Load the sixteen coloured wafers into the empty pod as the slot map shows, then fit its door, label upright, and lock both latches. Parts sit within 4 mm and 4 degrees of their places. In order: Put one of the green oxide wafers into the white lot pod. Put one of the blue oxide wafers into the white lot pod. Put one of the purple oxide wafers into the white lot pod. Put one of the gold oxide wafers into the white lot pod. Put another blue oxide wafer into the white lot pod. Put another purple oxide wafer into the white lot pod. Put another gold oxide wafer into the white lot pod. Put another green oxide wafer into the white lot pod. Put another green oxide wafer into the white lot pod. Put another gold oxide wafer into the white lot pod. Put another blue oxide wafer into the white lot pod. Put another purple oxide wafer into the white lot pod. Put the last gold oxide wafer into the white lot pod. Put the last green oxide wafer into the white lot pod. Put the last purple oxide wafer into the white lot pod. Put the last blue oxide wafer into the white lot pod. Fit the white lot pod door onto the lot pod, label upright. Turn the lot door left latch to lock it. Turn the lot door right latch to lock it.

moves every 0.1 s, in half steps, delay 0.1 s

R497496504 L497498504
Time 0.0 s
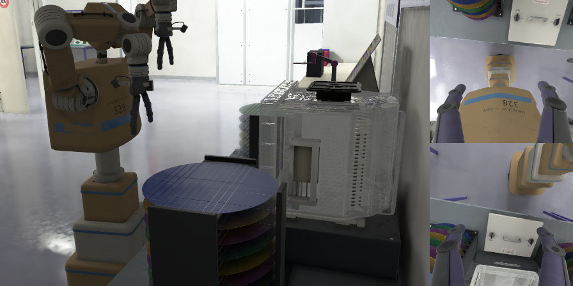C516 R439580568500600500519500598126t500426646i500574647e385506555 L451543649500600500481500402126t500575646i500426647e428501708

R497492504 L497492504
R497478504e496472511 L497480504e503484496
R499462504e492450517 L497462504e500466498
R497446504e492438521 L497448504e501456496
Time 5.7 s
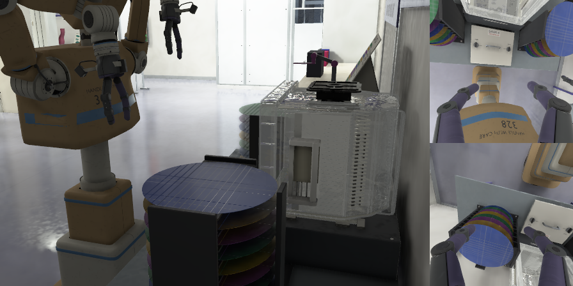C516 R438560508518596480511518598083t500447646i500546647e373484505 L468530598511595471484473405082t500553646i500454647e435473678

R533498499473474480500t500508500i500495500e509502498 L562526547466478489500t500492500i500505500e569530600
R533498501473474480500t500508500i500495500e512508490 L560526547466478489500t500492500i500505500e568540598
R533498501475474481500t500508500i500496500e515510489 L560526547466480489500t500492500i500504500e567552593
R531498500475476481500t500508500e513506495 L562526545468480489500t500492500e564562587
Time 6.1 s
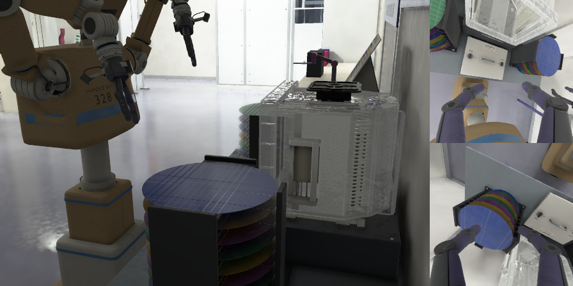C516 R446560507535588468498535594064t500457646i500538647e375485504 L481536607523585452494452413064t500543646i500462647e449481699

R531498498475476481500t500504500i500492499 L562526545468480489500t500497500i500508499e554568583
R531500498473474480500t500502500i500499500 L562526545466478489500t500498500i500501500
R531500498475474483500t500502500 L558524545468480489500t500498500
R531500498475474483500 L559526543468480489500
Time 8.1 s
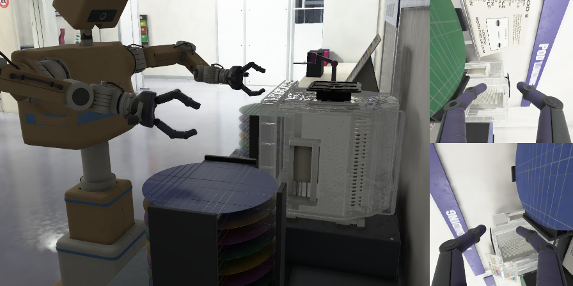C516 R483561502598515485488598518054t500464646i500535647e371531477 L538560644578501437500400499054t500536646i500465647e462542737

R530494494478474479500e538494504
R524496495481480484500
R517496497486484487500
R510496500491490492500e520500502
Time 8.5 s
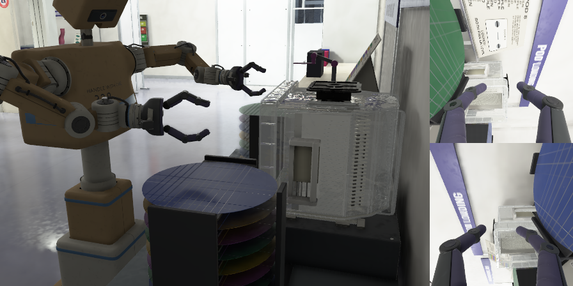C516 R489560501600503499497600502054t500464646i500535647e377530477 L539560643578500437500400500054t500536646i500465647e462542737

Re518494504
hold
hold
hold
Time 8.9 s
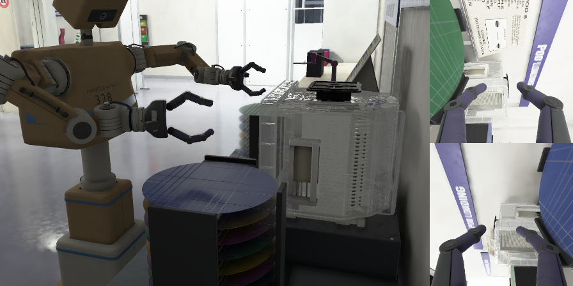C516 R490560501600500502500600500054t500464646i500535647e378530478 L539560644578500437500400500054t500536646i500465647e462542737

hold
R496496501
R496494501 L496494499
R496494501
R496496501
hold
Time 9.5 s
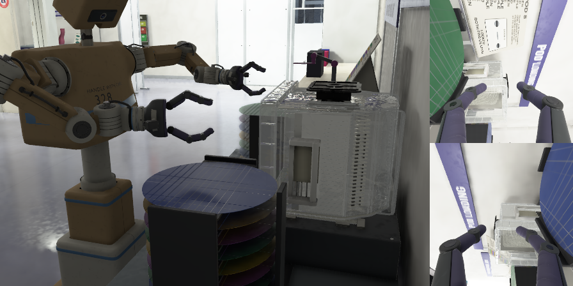C516 R490560501600500502500600500054t500464646i500535647e378529478 L538560643578500437500400500054t500536646i500465647e462542737

hold
hold
Le500520502
Le495532503
Le493536503
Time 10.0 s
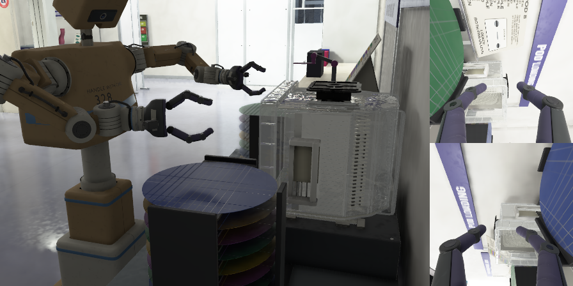C516 R490560501600500502500600500054t500464646i500535647e377530478 L538560643578500437500400500054t500536646i500465647e461545738

Le493528503
Le493528503
Le496530499
Le496532497
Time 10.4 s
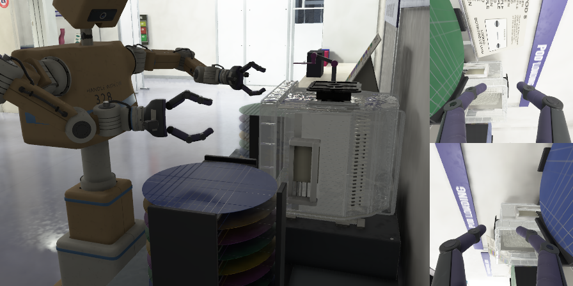C516 R490560501600500502500600500054t500464646i500535647e378529478 L538560643578500437500400500054t500536646i500465647e459551739

Le494532499
Le495534497
Le495536495
Le493540494
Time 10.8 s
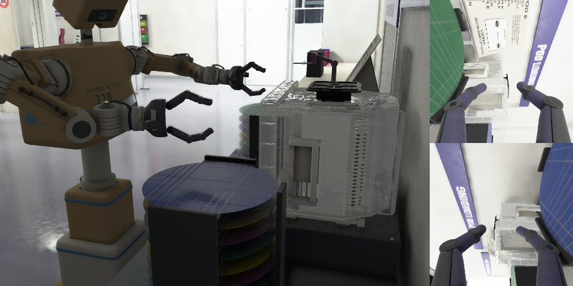C516 R490560501600500502500600500054t500464646i500535647e378529478 L538560643578500437500400500054t500536646i500465647e458557739

Le493542493
Le492546490
Le491552486
Le490558482
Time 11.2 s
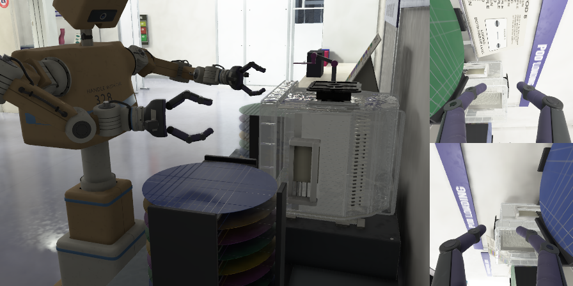C516 R490560501600500502500600500054t500464646i500535647e378529478 L538560643578500437500400500054t500536646i500465647e456566737

Le491564476
Le490570467
Le490576457
Le490574449
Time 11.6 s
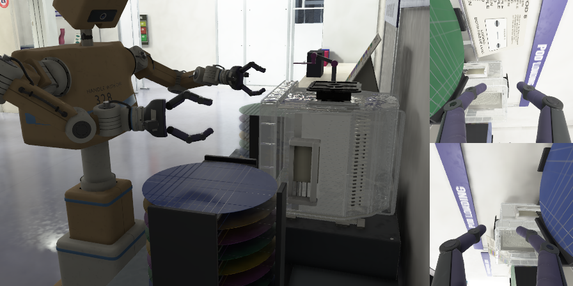C516 R490560501600500502500600500054t500464646i500535647e378529478 L538560643578500437500400500054t500536646i500465647e453580731

Le492574439
Le494570429
L498498502e498554440
Le501524467
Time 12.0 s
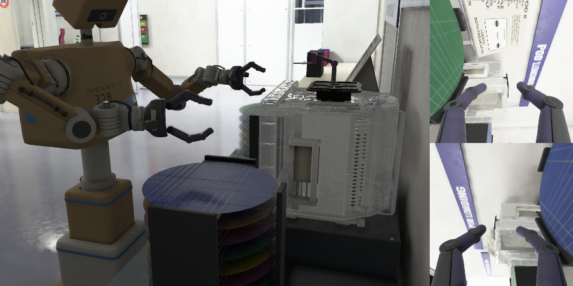C516 R490560501600500502500600500054t500464646i500535647e378529478 L538560643578500437500400500054t500536646i500465647e451593719

hold
hold
hold
hold
Re495514497
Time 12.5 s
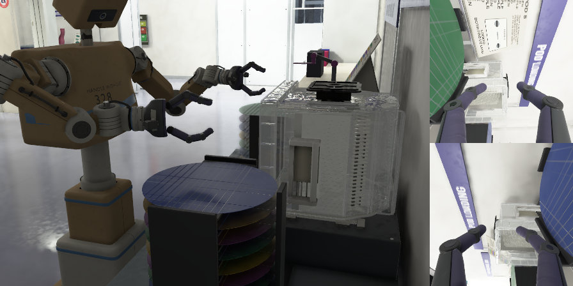C516 R490560501600500502500600500054t500464646i500535647e378529478 L538560643578500437500400500054t500536646i500465647e451594718

Re489526496
Re485532495
Re485530495
hold
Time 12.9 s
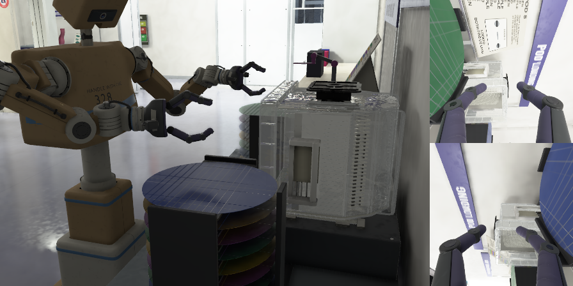C516 R490560501600500502500600500054t500464646i500535647e374535477 L538560643578500437500400500054t500536646i500465647e451594718

hold
hold
R498496502
R498488500
R496470497
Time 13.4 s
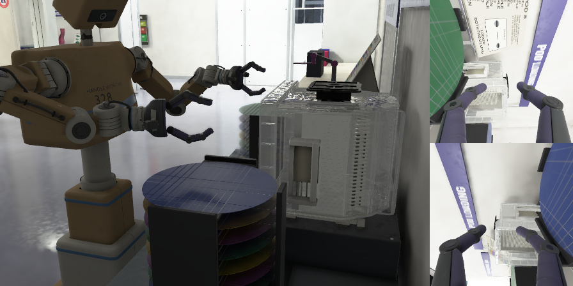C516 R490560501600500502500600500054t500464646i500535647e373536476 L538560643578500437500400500054t500536646i500465647e451594718

R493446493498498500500
R488428489
R482424486500500500500
R480432486
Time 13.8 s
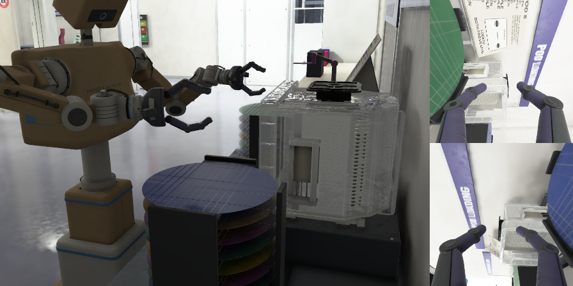C516 R488547499600500503500600499054t500464646i500535647e366533477 L538560643578500437500400500054t500536646i500465647e451594718

R484448489502502500500
R489468494
hold
hold
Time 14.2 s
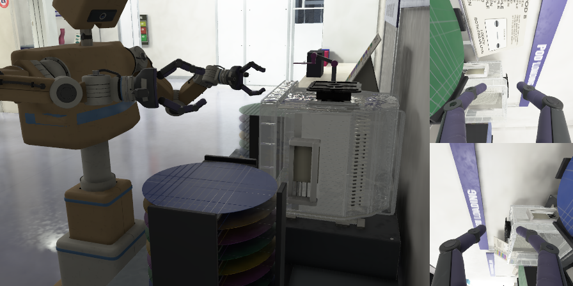C516 R486540497600500502500600500054t500464646i500535647e362533477 L538560643578500437500400500054t500536646i500465647e451594718

hold
hold
hold
Re502506498
hold
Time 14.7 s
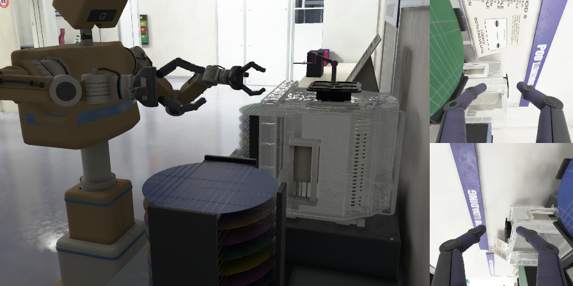C516 R486540497600500502500600500054t500464646i500535647e362533477 L538560643578500437500400500054t500536646i500465647e451594718

Re504514499
hold
hold
hold
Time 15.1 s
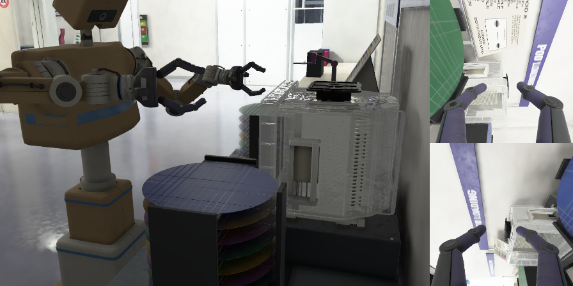C516 R486540497600500502500600500054t500464646i500535647e362536477 L538560643578500437500400500054t500536646i500465647e452594718

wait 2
R494498499
R482504486498502502500
R467514471498504502500
R448524457498506502500
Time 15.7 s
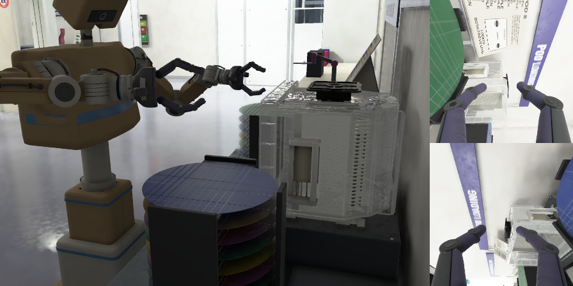C516 R484541495600501501499600499054t500464646i500535647e358538477 L538560643578500437500400500054t500536646i500465647e452594718

R433534447498508502500
R420542445497510504500e417564524
R412548449499510504500e413566535
R408554459500508502500e410574549
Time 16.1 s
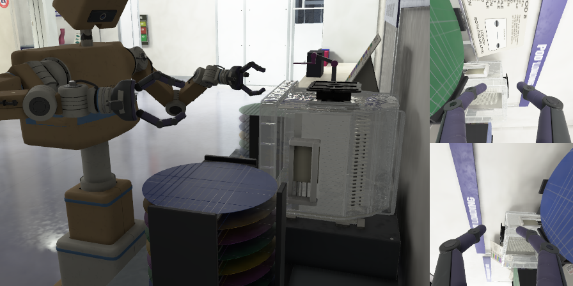C516 R470549484600502495498600498054t500464646i500535647e341551482 L538560643578500437500400500054t500536646i500465647e452594718

R412554474500506500500e420580559
R417552485500506498500e429580567
R427548497502506498500e441572568
R440540506503504496500e456560564
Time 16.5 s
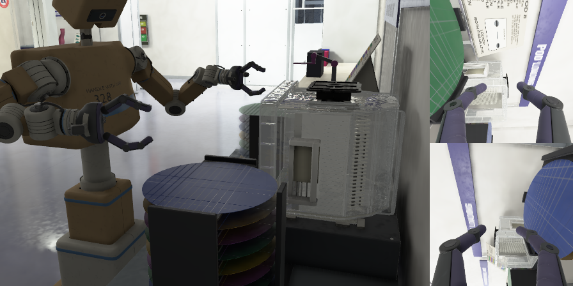C516 R453560479599502490498600498054t500464646i500535647e326567495 L538560643578500437500400500054t500536646i500465647e452594718

R453530509e468548555
R468520508502500498500e479534541
R482508507500500498500
R493502505
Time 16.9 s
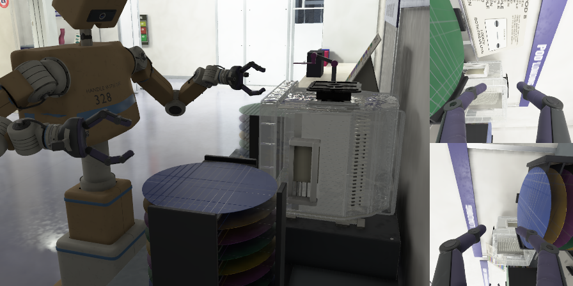C516 R444567480599500488500600500054t500464646i500535647e321575505 L538560643578500437500400500054t500536646i500465647e452594718

R498498502500500500500
hold
hold
R497510504 L490500518500498500500
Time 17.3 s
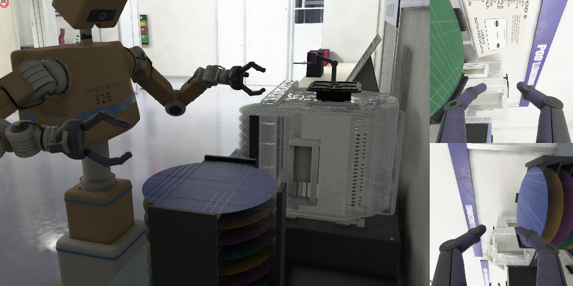C516 R444567480599500488500600500054t500464646i500535647e321575505 L538560643578500437500400500054t500536646i500465647e452594718

R499524504 L480502537500496500500
R499540504 L467506561500494500500
R500550502 L457510579498492500500
R502554502 L450512592498492500500
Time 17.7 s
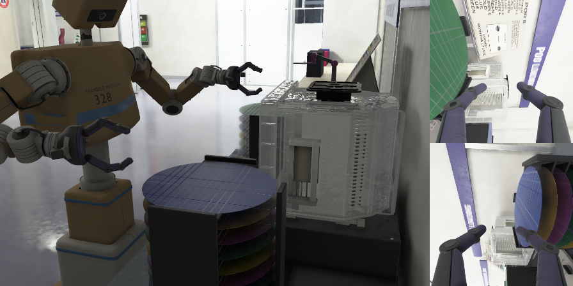C516 R444573480599500488500600500054t500464646i500535647e321579507 L534561652580500440500400500054t500536646i500465647e442594726

R506554501 L447512599500492500500
R508546500 L446514601500492500500e396496538
R506534499 L448514595500490500500e400502520
R502518500 L453514588500490500500e406504509
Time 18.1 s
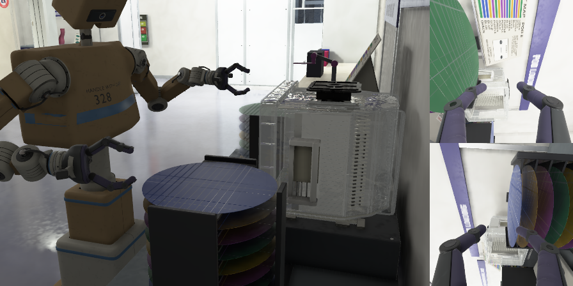C516 R446584480599500488500600500054t500464646i500535647e323584509 L523564672583500444500400500054t500536646i500465647e421593735

L460516574
R498498502 L472532557500496500500
R500498500 L481550543500496500500
L493562523
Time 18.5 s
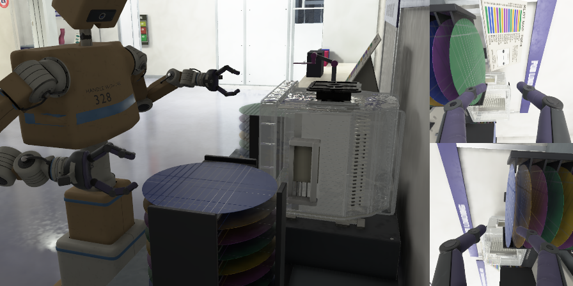C516 R446585480599500488500600500054t500464646i500535647e324584509 L516570686585500448500400500054t500536646i500465647e407594733

L501570506500498500500
L504562499
L503550496
L500526498
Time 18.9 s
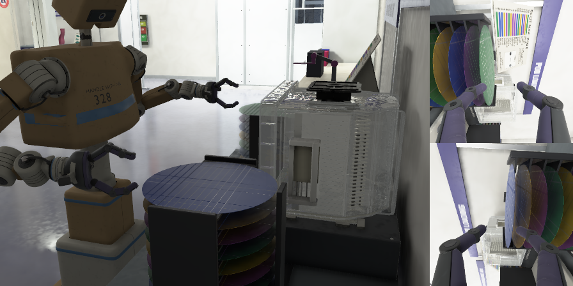C516 R446585480599500488500600500054t500464646i500535647e324584509 L516583687586500449500400500054t500536646i500465647e403599727

L500510500
hold
hold
hold
hold
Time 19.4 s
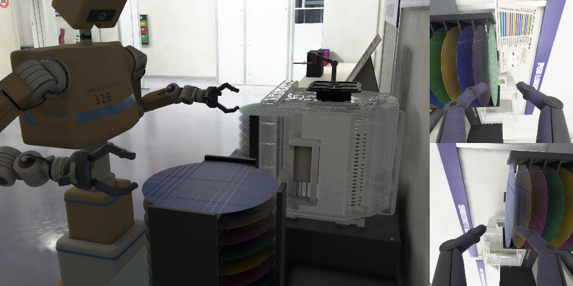C516 R446585480599500488500600500054t500464646i500535647e324584509 L517585687586500449500400500054t500536646i500465647e403599727

L512500492
L524500482
L537500477
L540498476
L540498476
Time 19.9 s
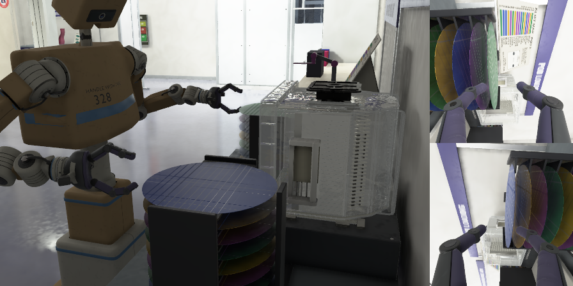C516 R446585480599500488500600500054t500464646i500535647e324584509 L523586683586500449500400500054t500536646i500465647e410601725

L535498479
L519498488
hold
L498498502
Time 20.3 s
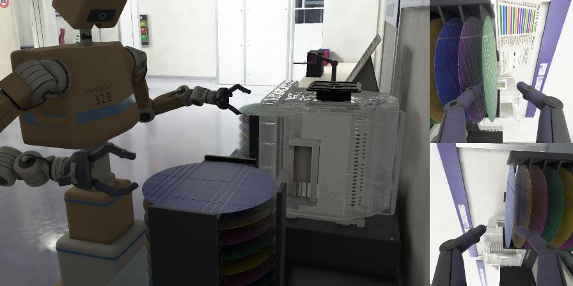C516 R446585480599500488500600500054t500464646i500535647e324584509 L528586679586500449500400500054t500536646i500466647e416602724

hold
Li500499499
hold
hold
L500498502i500498500
Li500497500
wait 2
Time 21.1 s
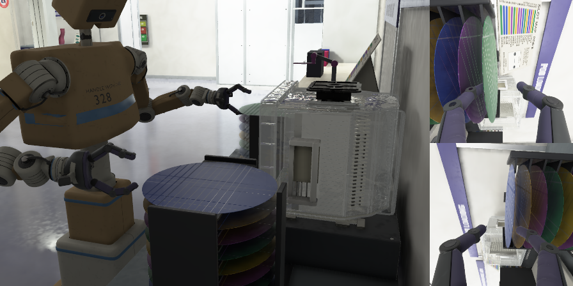C516 R446585480599500488500600500054t500464646i500535647e324584509 L528586680586500449500400500054t500536646i500466646e416602724

Lt500495501i500502501
Lt500477503i500507505
Lt500456500i500512508
L498498502t500441489i500520508
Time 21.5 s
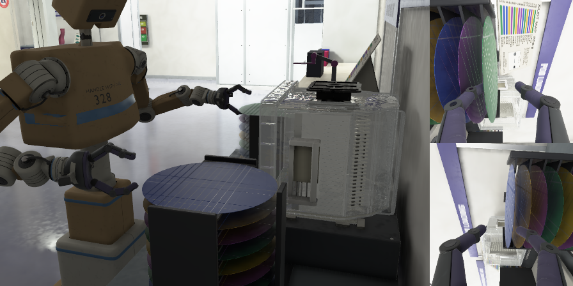C516 R446585480599500488500600500054t500464646i500535647e324584509 L528586680586501449500400500038t500522649i500468649e416602724

Lt500447481i500519504
Li500514501
Lt500477485
Lt500478484i500520499
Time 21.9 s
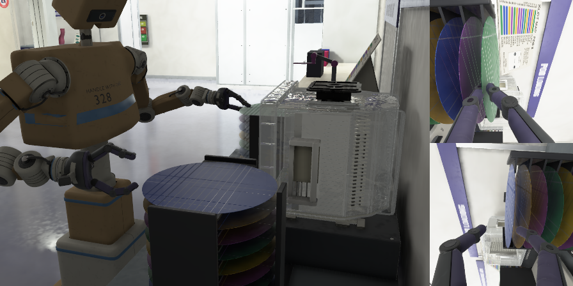C516 R446585480599500488500600500054t500464646i500535647e324584509 L528586680586500449500400500000t500479644i500467657e416602724

Lt500477483i500523498
R506498499 Li500527498
R519500496500502500500 Lt500477482i500530497
R532500492 Lt500474479i500533496
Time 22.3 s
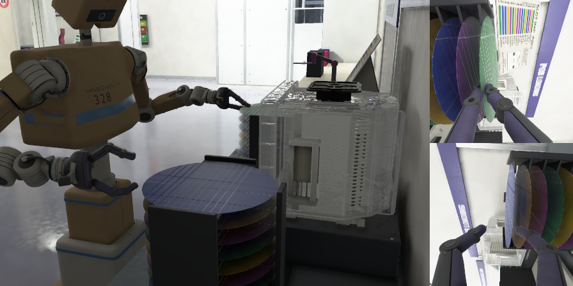C516 R447585480599500488500600500054t500464646i500535647e325585508 L528585680586499449499400500000t500477643i500464658e416602724

R542498492 Lt500472477i500534496
R544498495 Lt500470474i500537495
R542496496 Lt500469472i500540494
R529498498 L495500503500502500500t500467470i500543493
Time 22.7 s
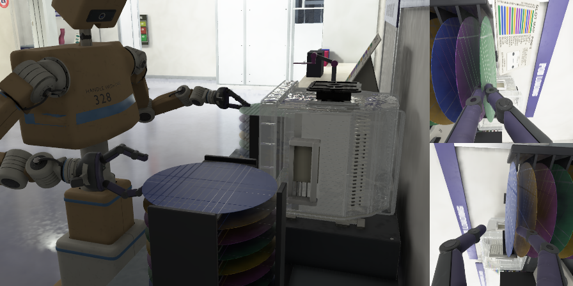C516 R455586478599500487500600500054t500464646i500535647e333587504 L528585680586499449499400500000t500477643i500465658e416602724

L488490508498502498500t500466468i500545491
L475482513496502497500t500466467i500548490
L464480517496504497500t500466467i500552489
Ri500501500 L454484523497508495500t500466466i500556487
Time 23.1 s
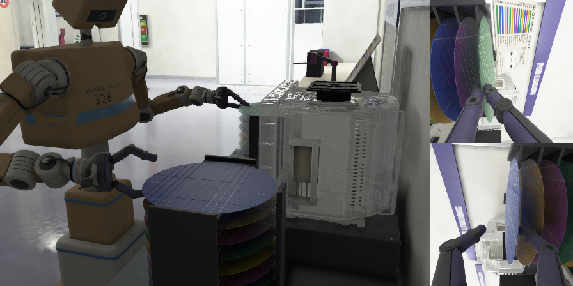C516 R458586478599500487500600500053t500464646i500534647e334587503 L525583681585496448497400502000t500475642i500463658e412601725

L449490530498510498500t500466465i500558486
Ri500502500 L439494540500514498500
L431496547500520498500t500466464i500559485
L426498552500526500500i500560484
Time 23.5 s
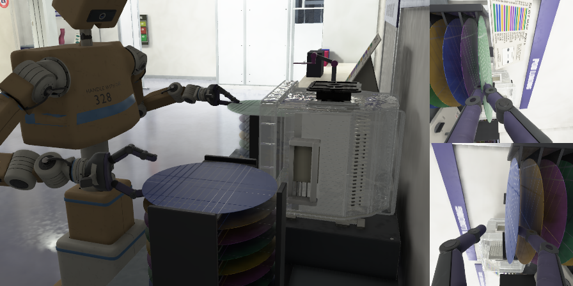C516 R458586478599500487500600500053t500464646i500534647e335588503 L514582688581495441496400503000t500475642i500463658e401596731

L423498556498534500500t500465463i500561483
L425496548498540498500t500465462i500562482
R500498500 L430496534498540498500
Ri500502500 L432496514498540498500t500465461
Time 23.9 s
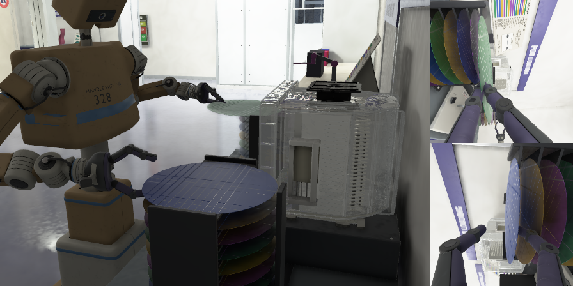C516 R458586478599500487500600500054t500464646i500535647e335588503 L497582698562495422497400504000t500475642i500463658e396584739

L432496494498542498500t500464460
Ri500502499 L433496470498544498500
L434496444498542498500e519478518
L443498419498538500500i500563482
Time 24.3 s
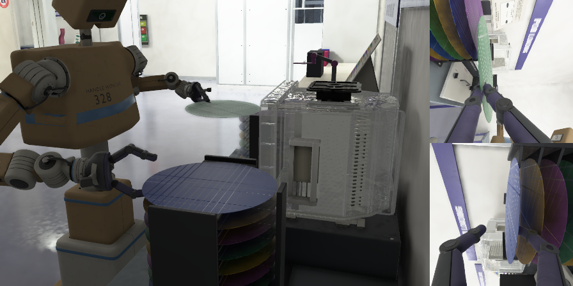C516 R458586478599500487500600500054t500464646i500535646e335587503 L484582694541495409498400505000t500474642i500463658e397576745

R498498500 L454498399500534500500
L468506389500526498500
L481520386498518498500
Ri500502501 L492536388498514500500
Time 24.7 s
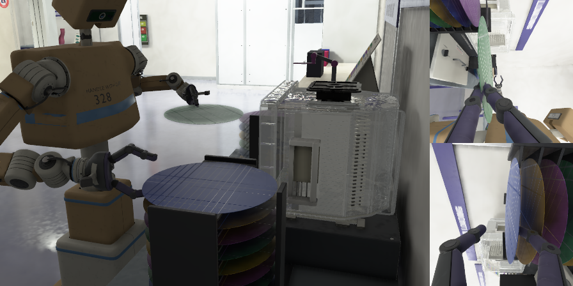C516 R458586478599500487500600500054t500464646i500535646e335587503 L475583674521495402499400505000t500474642i500463658e402580743

L502550392500510500500
L509558396
L514562401
L520564404e545560450
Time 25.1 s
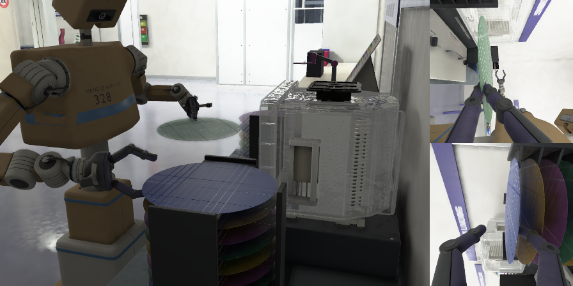C516 R458586478599500487500600500055t500464646i500536647e335587503 L476594652515494401499400506000t500474642i500463658e412589738

L526568405500496500500e543564439
Ri500501500 L530566404500494500500e537562430
L532564404502490500500
L534558403502484498500
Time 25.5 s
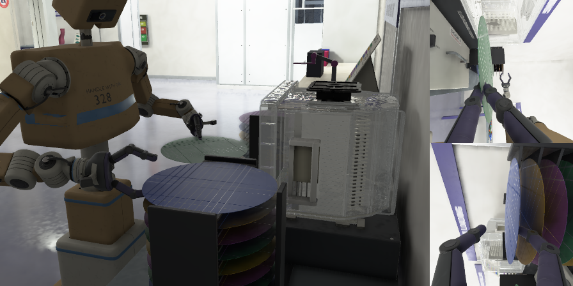C516 R458586478599501487499600500055t500464646i500536647e335587503 L482607633518494402499400506000t500474642i500463658e420602725

L539550400502476498500
L539534402502470500500
Ri500501500 L538518406502464500500t500465460
Ri500500501 L533506417500460500500
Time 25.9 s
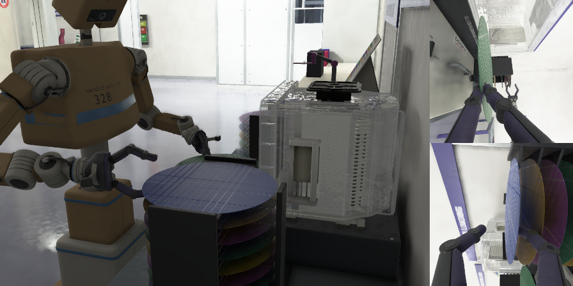C516 R458586478599500487500600500055t500464646i500536647e335587503 L490617613533494406498400505000t500474642i500463658e419611706

Ri500499500 L528500426500458500500e459526410
Ri500500499 L524498432500458500500e484516439
L523496437500458500500e522506464
Ri500502500 L526496442500458502500e548504463
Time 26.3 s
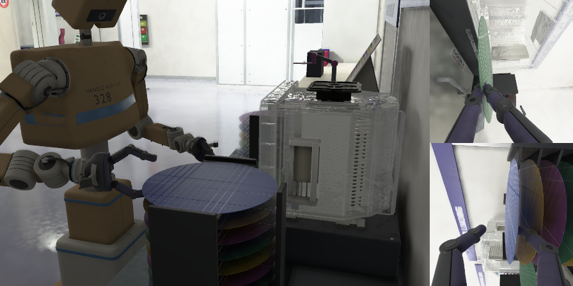C516 R458586477599500487500600500053t500464646i500534646e335587503 L497617598558494419496400504000t500474642i500463658e417615693

L527498446500460502500e556502444
L536498446500464500500e554500417
L546496446500468498500e543494401
L557494451500474500500e546486405
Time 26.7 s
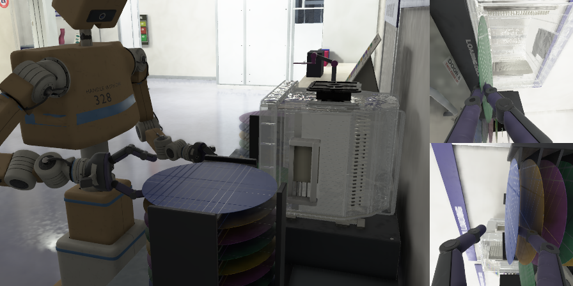C516 R458586477599500487500600500054t500464646i500535647e335587503 L506618586578495438496400503000t500474642i500463658e427615679

Ri500502500 L563494460500484500500e558478426
L563494472e563476452
L555494483e555476469
L537496491e539482479
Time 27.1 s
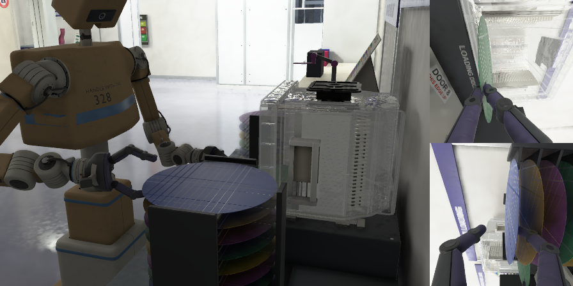C516 R458586477599500487500600500054t500464646i500535647e334587503 L517617579582495444496400503000t500474642i500463658e439610668

L517496497
hold
hold
L497496504
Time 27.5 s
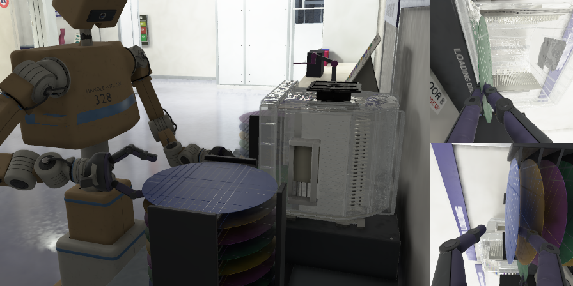C516 R458586477599500487500600500054t500464646i500535647e334587503 L521617578582495444496400503000t500474642i500463658e441609667

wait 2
R499496504
L500496502498500498500
hold
R499498504
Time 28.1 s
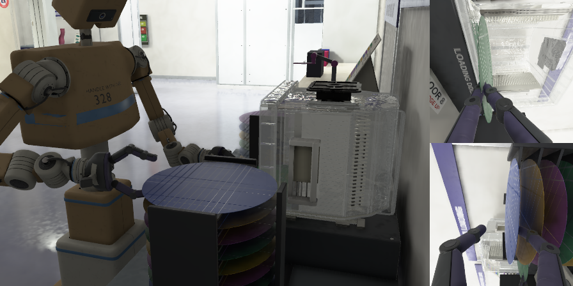C516 R458586478599500487500600500054t500464646i500535647e334587503 L521617578582495444495400503000t500474642i500463658e441609667

hold
hold
R499496504 L499490506
L501484506e513496505
